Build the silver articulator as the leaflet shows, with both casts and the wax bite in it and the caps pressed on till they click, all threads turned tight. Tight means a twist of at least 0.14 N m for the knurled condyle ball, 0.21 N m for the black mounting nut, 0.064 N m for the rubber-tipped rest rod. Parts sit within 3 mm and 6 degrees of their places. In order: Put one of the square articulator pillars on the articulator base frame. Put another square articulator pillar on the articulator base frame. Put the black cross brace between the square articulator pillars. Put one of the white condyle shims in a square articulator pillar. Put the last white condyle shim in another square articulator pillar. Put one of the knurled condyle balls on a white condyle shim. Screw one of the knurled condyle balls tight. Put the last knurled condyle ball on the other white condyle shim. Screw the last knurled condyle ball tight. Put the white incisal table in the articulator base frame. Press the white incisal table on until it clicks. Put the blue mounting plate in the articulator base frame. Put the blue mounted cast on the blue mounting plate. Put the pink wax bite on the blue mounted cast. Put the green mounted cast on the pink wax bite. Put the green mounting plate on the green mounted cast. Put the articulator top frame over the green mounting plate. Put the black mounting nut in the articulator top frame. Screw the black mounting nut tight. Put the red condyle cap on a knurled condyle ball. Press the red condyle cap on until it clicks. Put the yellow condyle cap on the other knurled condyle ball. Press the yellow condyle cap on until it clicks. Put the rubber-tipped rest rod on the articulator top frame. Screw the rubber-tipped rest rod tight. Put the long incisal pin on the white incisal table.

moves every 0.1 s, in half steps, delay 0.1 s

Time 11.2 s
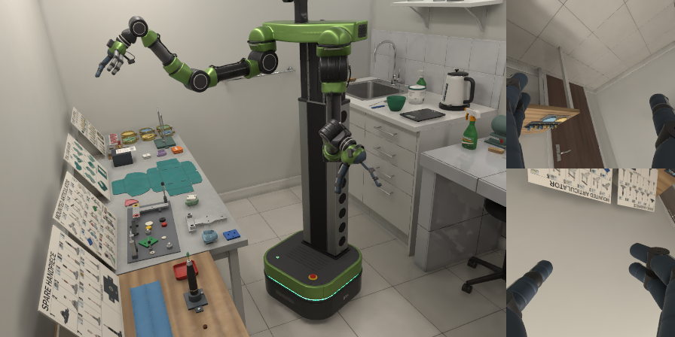C523 R350570671470571436582484445076t500453646i512546647m488546647e429592728 L580669580499579439586469460126t500575645i512426647m488426647e581678691

R549640539566468486500t500512500i500488500m500488500
R540646531556474487500t500512500i500488500m500488500
R533650527550478487500t500512500i500488500m500488500
R529652522543482488500t500512500i500488500m500488500
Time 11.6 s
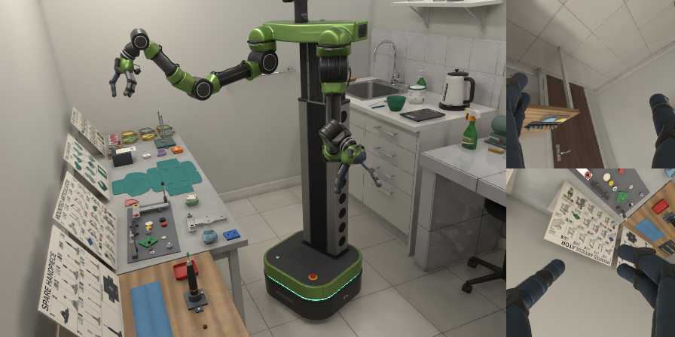C523 R357595677486591461589495456050t500466646i512533647m488533647e432604726 L580669579499579439586469460126t500575645i512426647m488426647e581678691

R525654518539484489500t500512500i500488500m500488500
R519656515533488492500t500508498i500494499m500494499
R516656515530490491500t500503500i500497500m500497500
R515656511526490493500t500505499i500496499m500496499
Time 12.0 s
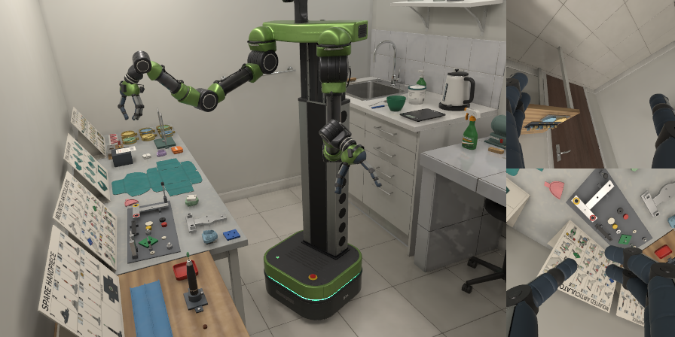C523 R361622681494598480593498462029t500477645i512523646m488523646e438618726 L580669580499579439586469460126t500575645i512426647m488426647e581678691

R512656508524492494500t500514496i500489497m500489497
R510658507520492495500t500503499i500497499m500497499
R508656506519494497500t500508497i500493498m500493498
R505652506516496496500t500493503i500504502m500504502
